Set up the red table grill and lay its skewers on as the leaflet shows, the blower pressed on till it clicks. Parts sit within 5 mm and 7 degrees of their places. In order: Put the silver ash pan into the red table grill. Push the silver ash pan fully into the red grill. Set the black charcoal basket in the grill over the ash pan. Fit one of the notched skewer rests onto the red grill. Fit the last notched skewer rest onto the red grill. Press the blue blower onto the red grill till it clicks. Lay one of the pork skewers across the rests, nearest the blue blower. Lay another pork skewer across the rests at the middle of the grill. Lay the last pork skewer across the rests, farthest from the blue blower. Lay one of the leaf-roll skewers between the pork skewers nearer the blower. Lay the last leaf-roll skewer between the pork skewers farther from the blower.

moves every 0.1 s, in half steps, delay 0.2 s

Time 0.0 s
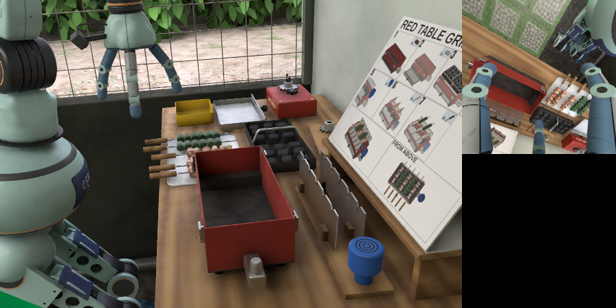C525 R451561443500600499487501599142t500418647i571541647m429541647e391463496

hold
B505498500
B516493500
B527489500
B530488500
B521491500
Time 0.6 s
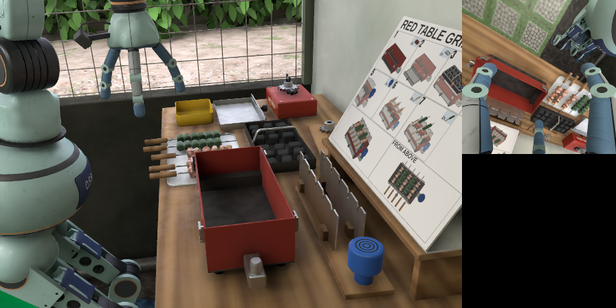C525 R454561442501600499487501599142t500418647i571541647m429541647e394463495

hold
hold
hold
hold
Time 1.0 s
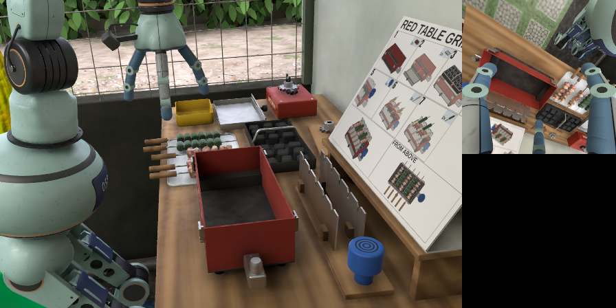C525 R464561439500600499487501599142t500418647i571541647m429541647e404463492

hold
hold
hold
hold
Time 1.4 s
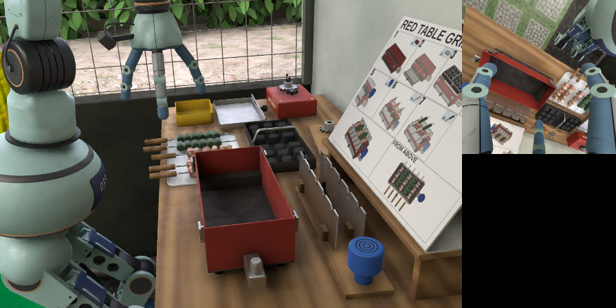C525 R463561439500600499487501599142t500418647i571541647m429541647e403463492

hold
R508508523500506500500t500504500i496498500m504498500
R515516550500514500500t500512500i490494500m510494500
R521522571500520500500t500512500i490494500m510494500
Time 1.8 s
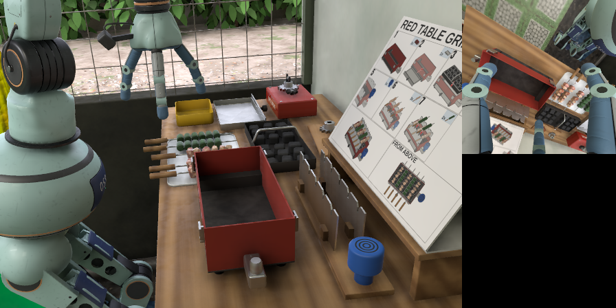C525 R463561440500600499488501599142t500418647i571541647m429541647e403463492

R527526584500524500500t500509499i491495499m509495499
R528530590500526500500t500506500i491495500m509495500
R528530588500526500500t500505500i490495500m510495500
R528528588502526499500t500506500i490494500m510494500
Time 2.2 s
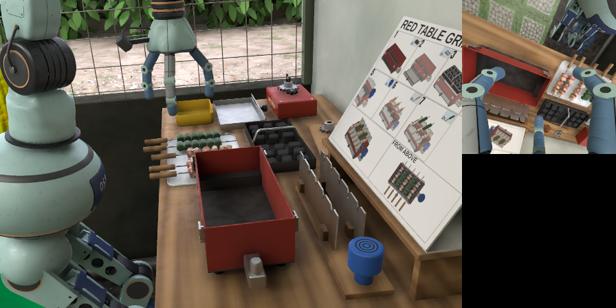C525 R468567456500600498504502600118t500432647i558533647m442533647e401463494

R528528590502526499500t500507500i490494500m510494500
R530530589502526499500t500508500i490494500m510494500
R530530589502526499500t500508500i490494500m510494500
R530530589502526499500t500508500i490494500m510494500
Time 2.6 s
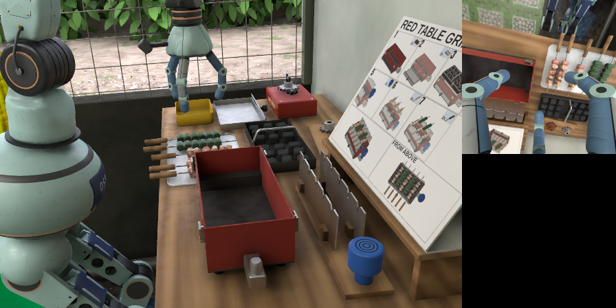C525 R474573475500600498523502597095t500440647i546526647m454526647e403463493

R528530590502526499500t500508500i490494500m510494500
R530530589502526499500t500508500i489494500m511494500
R530528587502524499500t500511500i489494500m511494500
R530530589502526499500t500512500i490494500m510494500
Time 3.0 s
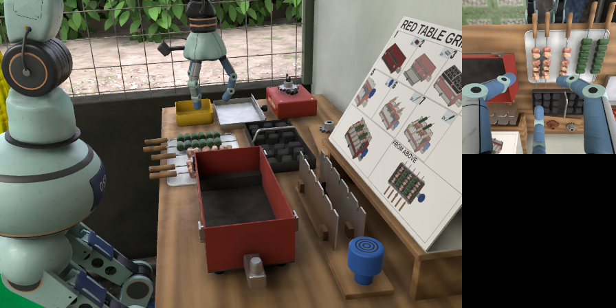C525 R481580495500600499542501591069t500451647i534519647m466519647e410465494

R530530589502526499500t500512500i495497500m505497500
R531530591500526500500t500512500i497498500m503498500
R530530589500526500500t500504499i494496498m506496498
R530530589502526499500t500518493i476486487m524486487
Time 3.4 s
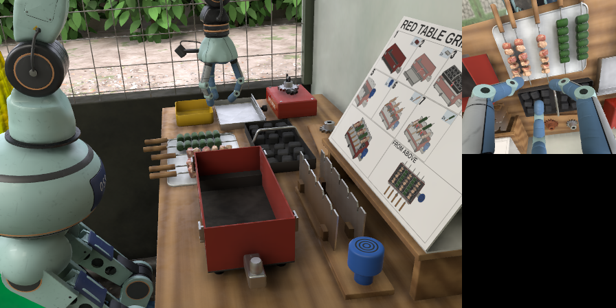C525 R487586514499600499559501581044t500465647i524514647m476514647e420468498

R530530589501526498500t500506498i494496497m506496497
R530530589501526498500t500519493i482490489m518490489
R530528589502524499500t500496504i514508507m486508507
R530530587502524499500
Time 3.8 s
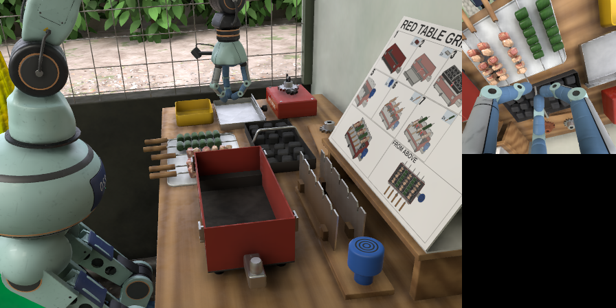C525 R494592534500600499574501568014t500478643i510505641m490505641e431474506

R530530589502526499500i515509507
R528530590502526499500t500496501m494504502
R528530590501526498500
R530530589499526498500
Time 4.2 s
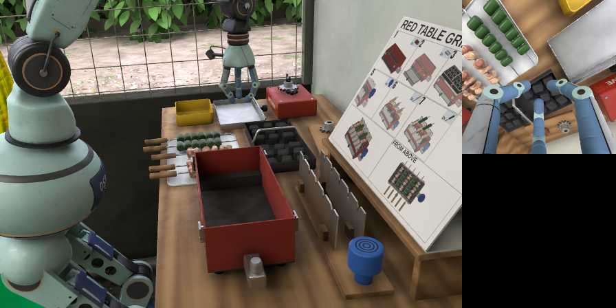C525 R500599554499600499585501552034t500475647i521512647m478512647e440483516

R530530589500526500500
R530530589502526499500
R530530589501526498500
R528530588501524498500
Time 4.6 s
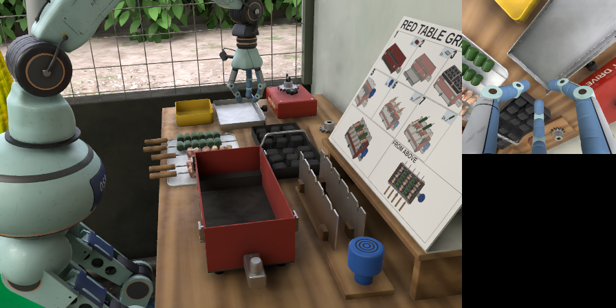C525 R506605573499600499594501535036t500474646i523513647m478513647e448494528

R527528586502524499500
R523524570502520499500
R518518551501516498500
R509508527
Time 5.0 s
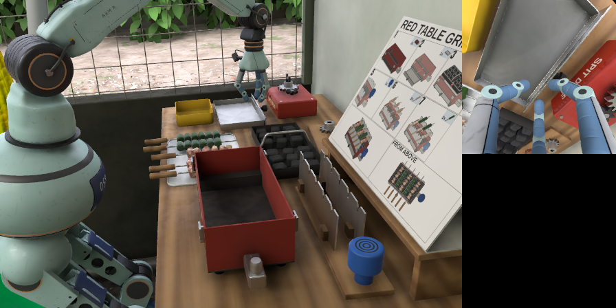C525 R512611592499600500599501516036t500474646i523513647m478513647e453510540

hold
hold
hold
hold
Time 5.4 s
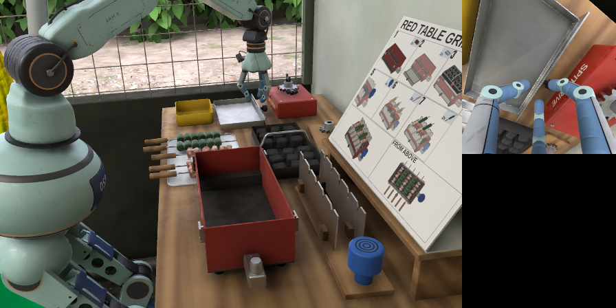C525 R514613597500600500599500512036t500474646i523513647m478513647e454517544

R503520503
R504538507
R504544507
R503538503t500505500i495497500m505497500
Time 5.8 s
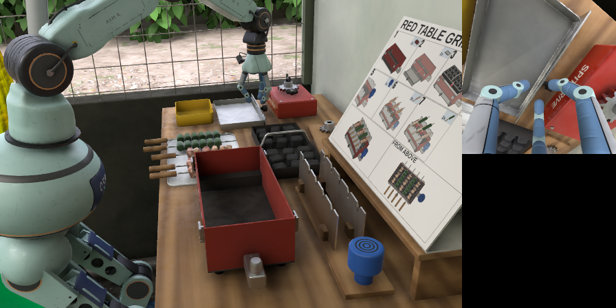C525 R514616598500600500599500512036t500474646i523513647m478513647e454518544

R502530501500500500500
R500526500t500505500i495497500m505497500
R500516500t500505500i495497499m505497499
R500508500t500505500i495497499m505497499
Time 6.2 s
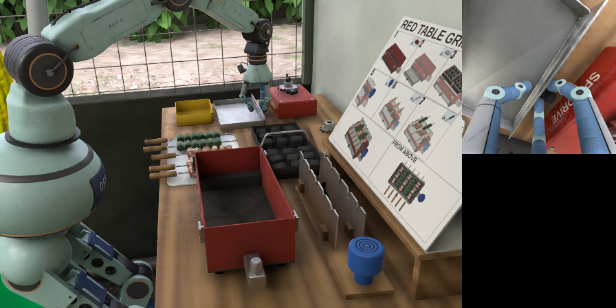C525 R515623599500600500599500512027t500478646i519511647m481511647e456523546

Rt500504501i495497500m505497500
Rt500504500i496498500m504498500
Rt500504500i501500500m504497500
Rt500504500m505497499
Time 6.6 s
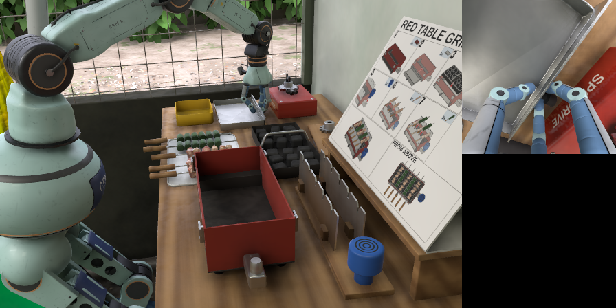C525 R515624598500600500599500512016t500484646i514508647m486508647e456525546

Rt500503501m505497500
Rt500498501m505496499
Rm506495499
Rm507495498
Rt500509496i489494494m513491491
Rt500525485i469483477m532481471
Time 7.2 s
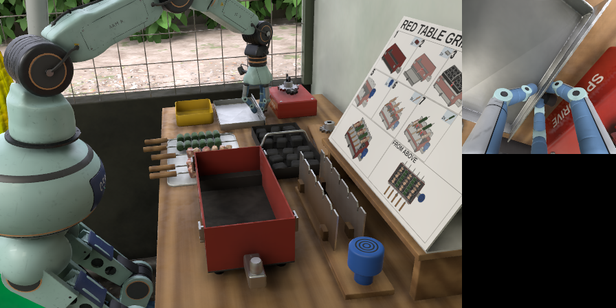C525 R515624598500600500599500512012t500488646i515508647m490507648e456525546

Rt500537471i459477457m542474447
R500500500t500538467i459476453m542472441
R500478500t500536469i461475453
R500452500t500533472i462472453m539469444
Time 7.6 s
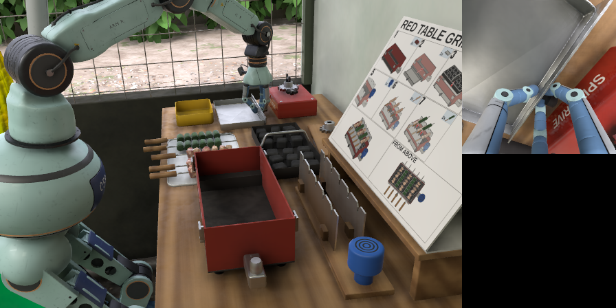C525 R515625598500600500599500512004t500492644i509507644m495507646e456525546

R499424496500500500500
R499406488501504502500
R499412459501518502500
R499430428498532501500
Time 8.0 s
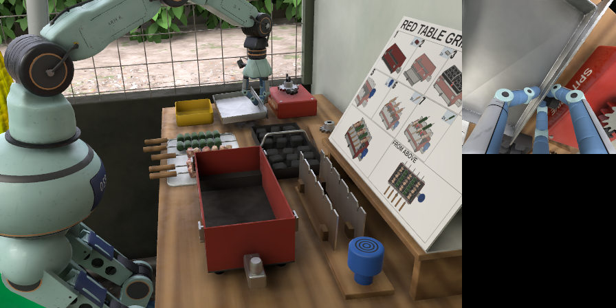C525 R515616598500600500599500512003t500494642i508509644m497509646e455519545

R496450408498540501500
R493466398501546502500
R493480396501548502500
R492484394499548502500i463472453m538468444
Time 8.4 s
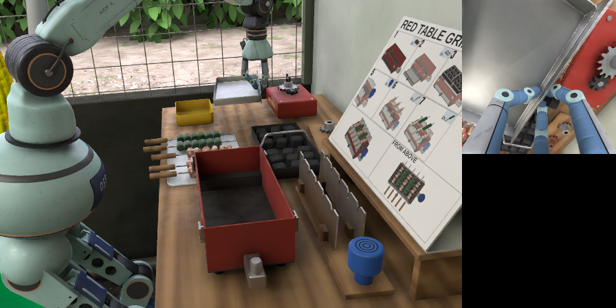C525 R515600584501600500600499491003t500494642i508509644m497509646e451503535

R492486392499548502500
R490486393499548502500
R486486394499548502500
R482484395499550502500
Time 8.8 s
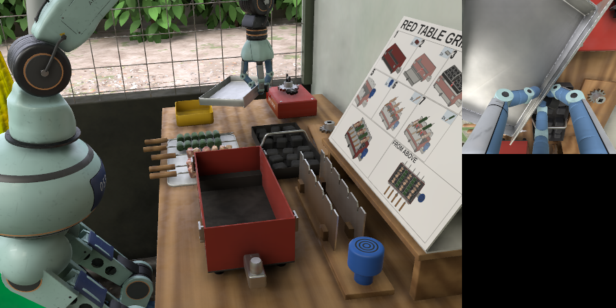C525 R513597561500600501590500456003t500494642i508509644m497509646e448491522

R476484397501550502500m537467443
R473486398501550502500
R471486398499550502500
R471486400498550501500i464472454
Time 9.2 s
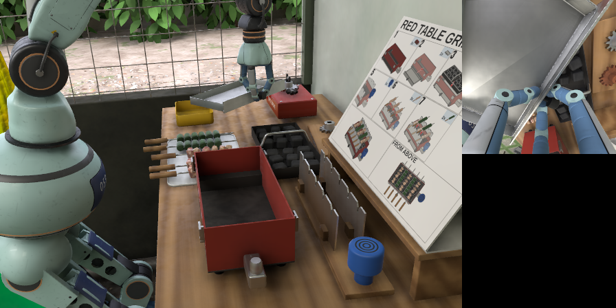C525 R509594538500600501567501426002t500494642i508509644m497509646e442483510

R471486398500550500500
R471486398501552502500
R465484400501552502500
R459484401499552502500
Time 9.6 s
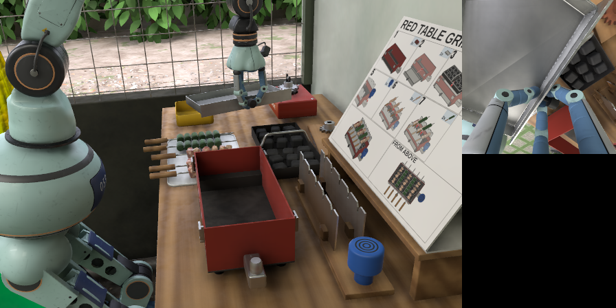C525 R503592515500600501534501406002t500494642i508509644m497509646e435476501

R450486406499550502500
R443486412500550500500
R440486415500550500500t500532473i465472455m536466444
R440486415500550500500
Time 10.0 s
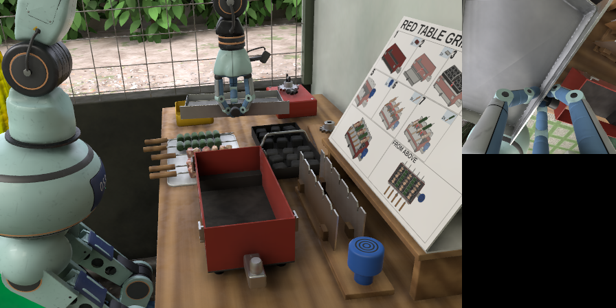C525 R493589494500600501495501400002t500494642i508509644m497509646e427471494

R439486413501550502500
R440486415501550502500
R437486413500552500500
R434486414498552501500
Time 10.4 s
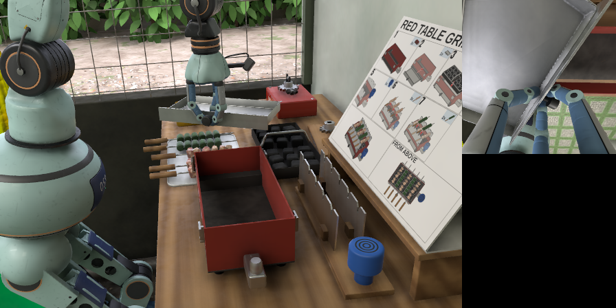C525 R480586475501600501458502409002t500494642i508509644m497509646e416467490

R431486419499550502500
R428488424501548502500
R425492427500548500500i465472456
R420496426498548501500
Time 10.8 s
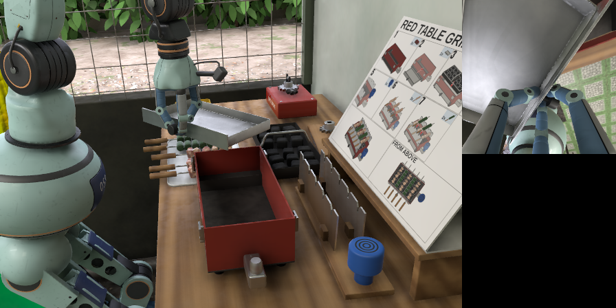C525 R466584456501600501427501432002t500494642i508509644m497509646e409465490

R421500428498548501500
R421506428500546500500
R426522431500544500500
R430540438500542500500i466472457m535465444
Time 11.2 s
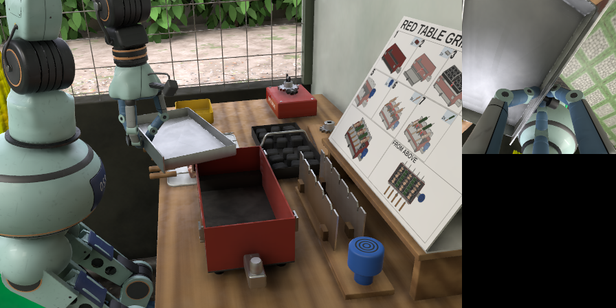C525 R448583440501600501407502463002t500494642i508509644m497509646e405464490

R446566454498530501500
R469588471498518501500
R486600487
R497602497
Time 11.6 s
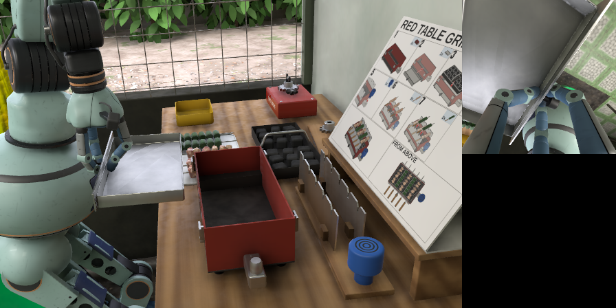C525 R434592427502600501400502492002t500494643i508509644m497509646e409465481

R500584500
R502558499
R500530500t500532474i467471458m535464445
hold
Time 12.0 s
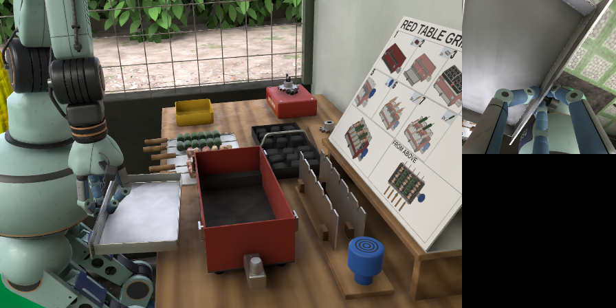C525 R432613426501600501400501496002t500494643i508509644m497509646e419473463

hold
hold
hold
R512502505500506494500
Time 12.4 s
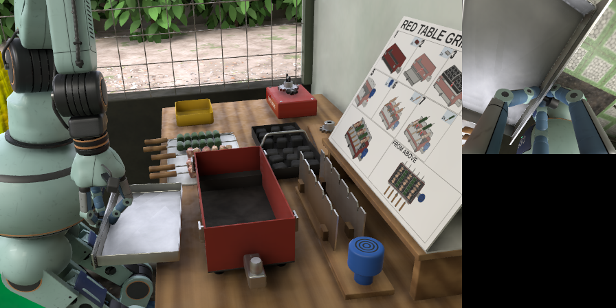C525 R432617426501600500400501495002t500494643i508509644m497509646e422475460

R520506511499508490500
R519508509500506492500
R518510506
R517510502
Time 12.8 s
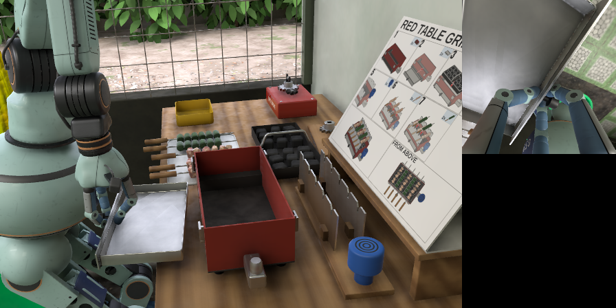C525 R434618427505600500400505499002t500494643i508509644m497509646e422475460

R519508501
R519502503
R518498504499498498500
R514498507499494498500
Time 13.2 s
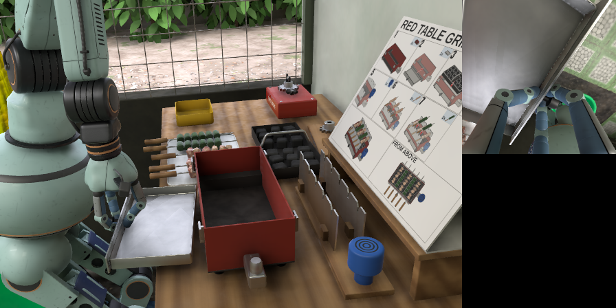C525 R438621428506600500400506500002t500494643i508509644m497509646e425477458

R508498506502492499500
R505498503502492499500t499532474i468470457
R506496498499490498500
R510496497499490498500
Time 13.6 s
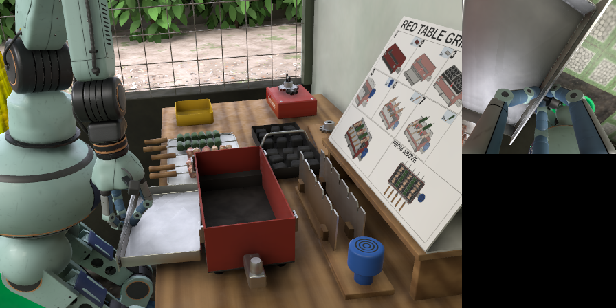C525 R441621429505600501400506496002t500494643i508509644m497509646e426477459

R516498498499492498500
R520498499499494498500
R522498498
R514498498t499532474m535465446
